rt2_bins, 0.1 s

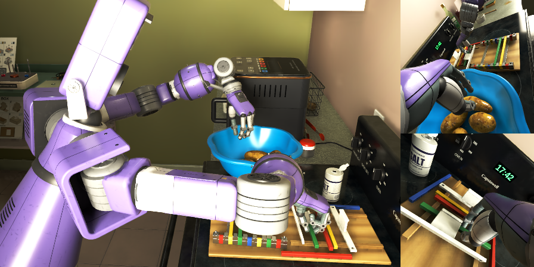R 566 -308 33, 5 -3 -100, 83 -55 6, 5, tips 15 37 124, 23 57 126, 6 57 125, -10 40 62. L 590 53 171, 0 0 -100, -4 100 0, 17, tips 15 -31 125, 24 -63 126, 6 -63 126, -10 -40 66. Base. Camera -136 -852 693, 49 77 -41, 84 -54 0

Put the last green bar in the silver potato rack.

0 128 128 133 128 128 128 255 128 128 128 128 128 128 128 128 128 128 128 127 128 128 128 128 128 128 208 128 128 128 128 128 128 128 128 128 128 128 128 128 128 128
